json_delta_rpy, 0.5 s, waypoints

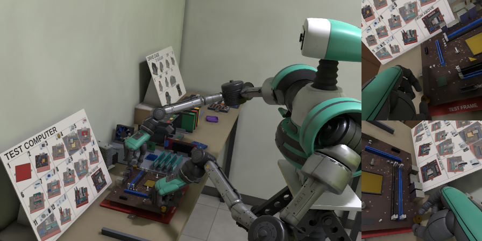R 585 -247 868, 2 3 -100, 71 70 4, 10, tips 15 29 125, 15 65 126, 7 44 67, -10 42 60, -22 41 54. L 452 20 870, 2 -1 -100, -100 -3 -2, 10, tips 17 -29 106, 17 -65 107, 6 -43 74, -10 -40 66, -21 -39 60. Base. Camera 434 1057 1565, -1 -94 -35, -99 -3 10

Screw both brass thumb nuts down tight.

{"right": {"position": {"x": 0.5, "y": 0.0, "z": 26.4}, "grip": 0.11, "thumb": {"thumb_x": 0.1, "thumb_y": -0.6, "thumb_z": -0.2}, "index": {"index_x": -0.2, "index_y": -0.1, "index_z": -0.1}, "middle": {"middle_x": -1.0, "middle_y": -0.2, "middle_z": 4.5}, "ring": {"ring_x": 0.0, "ring_y": -0.7, "ring_z": 4.3}, "little": {"little_x": 0.0, "little_y": 0.0, "little_z": 3.0}}, "left": {"thumb": {"thumb_x": 0.0, "thumb_y": 0.1, "thumb_z": 0.0}, "index": {"index_x": -0.5, "index_y": 0.0, "index_z": 0.0}, "middle": {"middle_x": 0.0, "middle_y": 0.2, "middle_z": -0.2}, "ring": {"ring_x": 0.0, "ring_y": 0.0, "ring_z": 0.2}, "little": {"little_x": 0.2, "little_y": 0.0, "little_z": 0.1}}, "base": {"forward": 0.0, "left": 0.1, "turn_left": 0.0}}
